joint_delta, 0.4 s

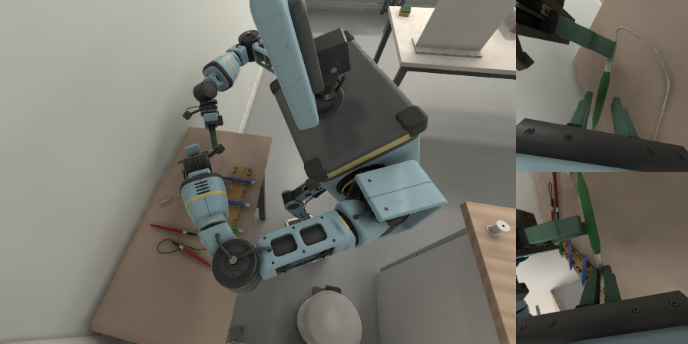R joints 101 74 -79 123 118 -51 -151, 423 -200 63, 5 75 -66, 12 -66 -74, 8. L joints 116 12 -94 94 82 -38 94, 496 -162 67, 12 -73 -67, -11 67 -74, 32. Torso joints 358. Base. Camera 367 399 750, -10 -54 -84, -97 23 -4

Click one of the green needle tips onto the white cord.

R551492482531397440593492 L552550506527646375349500 T498 B500500500
